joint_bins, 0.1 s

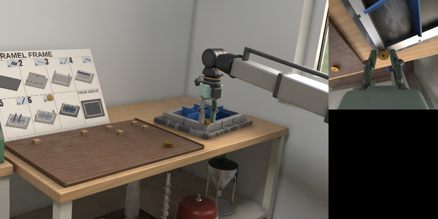R joints 2 96 166 168 0 -96 -165, 839 -30 69, 0 0 -100, -30 -96 0, 36. Torso joints 578. Base. Camera -150 1242 521, 67 -70 -26, -70 -70 9

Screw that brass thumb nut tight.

128 128 128 128 128 128 128 0 128 128 128 128
